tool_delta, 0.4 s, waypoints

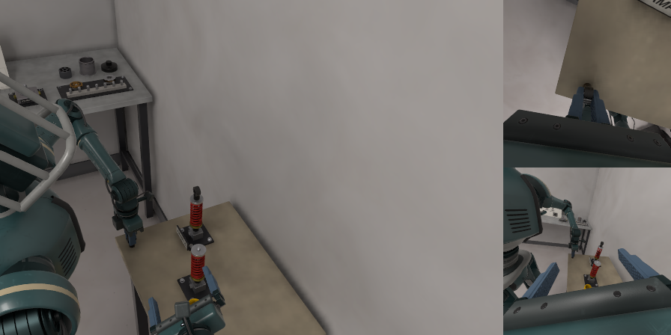R -67 747 533, -30 19 93, 83 -43 36, 110. L -280 1111 971, 1 100 0, 60 0 -80, 14. Base. Camera 1143, 6 63 78, 100 -10 0

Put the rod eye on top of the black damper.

R500500500 L514561425500501453486 B500500500
